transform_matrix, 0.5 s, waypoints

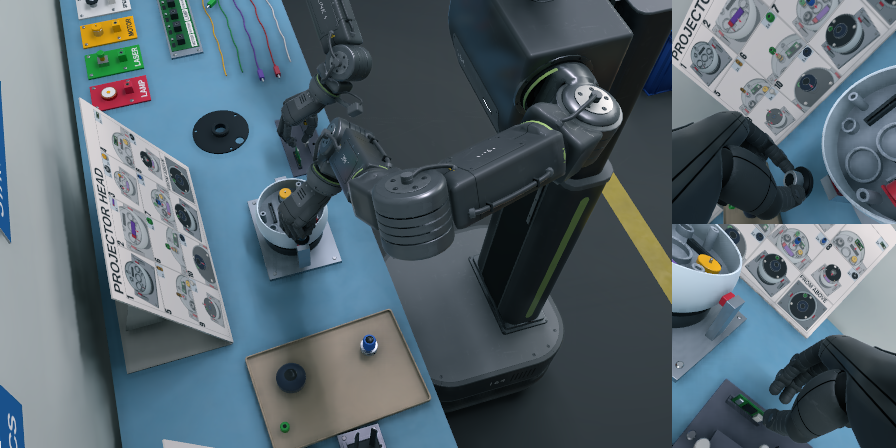R 403 -168 63, 7 0 -100, 100 1 7, 12, tips 13 27 104, 20 51 105, 6 52 105, -9 34 55, -18 33 50. L 464 91 125, -3 17 -98, -99 -14 0, 5, tips 13 -27 104, 14 -51 105, 6 -38 53, -8 -34 48, -18 -34 44. Base. Camera 598 774 1202, -15 -53 -83, -96 28 0
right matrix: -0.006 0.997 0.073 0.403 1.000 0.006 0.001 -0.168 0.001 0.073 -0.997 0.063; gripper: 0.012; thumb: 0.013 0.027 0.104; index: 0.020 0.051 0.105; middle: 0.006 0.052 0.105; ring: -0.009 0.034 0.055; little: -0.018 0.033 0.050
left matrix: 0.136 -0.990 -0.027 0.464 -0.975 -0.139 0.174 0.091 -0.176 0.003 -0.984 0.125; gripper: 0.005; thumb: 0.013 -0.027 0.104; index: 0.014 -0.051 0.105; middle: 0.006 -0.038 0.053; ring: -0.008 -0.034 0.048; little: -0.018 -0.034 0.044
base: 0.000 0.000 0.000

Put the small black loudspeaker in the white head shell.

right thumb: 0.012 0.026 0.104; index: 0.020 0.051 0.106
left matrix: 0.141 -0.990 -0.025 0.464 -0.975 -0.143 0.172 0.043 -0.173 0.000 -0.985 0.093; gripper: 0.000; thumb: 0.014 -0.036 0.101; index: 0.015 -0.043 0.102; ring: -0.008 -0.035 0.048; little: -0.018 -0.035 0.043
